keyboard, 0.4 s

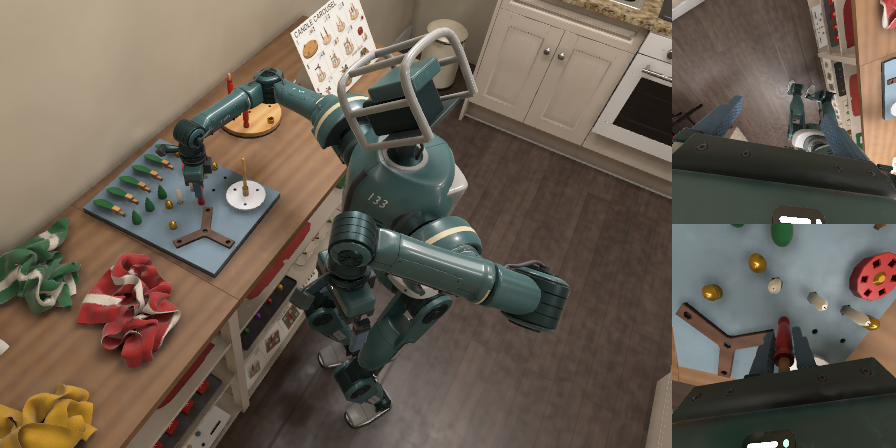R -300 1149 1022, 0 100 0, -9 0 100, 24. L 68 783 436, 0 100 0, -43 0 90, 110. Base. Camera 1232, 6 78 62, 100 -8 0

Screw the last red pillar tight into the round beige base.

R> r4 x24
